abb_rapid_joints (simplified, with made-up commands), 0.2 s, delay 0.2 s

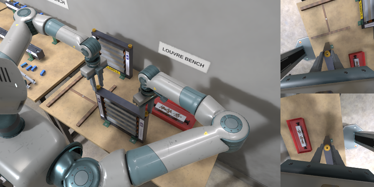R joints 104 45 -101 126 -83 83 8, 488 -195 1064, 0 0 -100, -95 32 0, 34. L joints 99 32 -95 122 -84 86 -8, 488 102 1064, 0 0 -100, 99 -13 0, 34. Torso joints 774. Base. Camera 0 -437 1902, 54 31 -79, 53 -84 3
T_ROB_R: MoveAbsJ [103.6,44.6,-101.1,125.6,-83.3,83.4,8.3], v10, fine, tool0;
T_ROB_R: g_MoveTo 34.4;
T_ROB_L: MoveAbsJ [98.7,31.8,-94.7,121.7,-83.8,86.2,-7.8], v10, fine, tool0;
T_ROB_L: g_MoveTo 34.4;
Set_torso [773.9];
Set_base [0.0,0.0,0.0];

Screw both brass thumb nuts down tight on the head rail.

T_ROB_R: MoveAbsJ [101.6,44.9,-98.5,125.6,-83.8,85.0,-51.8], v60, fine, tool0;
T_ROB_L: MoveAbsJ [100.6,31.7,-97.0,121.9,-83.5,84.0,52.7], v50, fine, tool0;
Set_base [0.1,-0.1,0.0];
